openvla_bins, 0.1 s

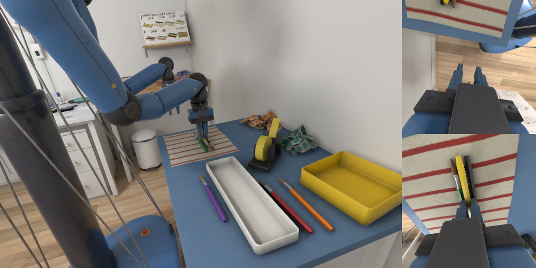R 8 10 852, 10 90 43, 96 -21 21, 12. L -134 -111 1016, 14 95 26, -96 20 -22, 29. Base. Camera 397, -10 -90 -42

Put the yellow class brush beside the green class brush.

128 128 128 128 128 128 74 128 128 128 128 128 128 79 128 128 128
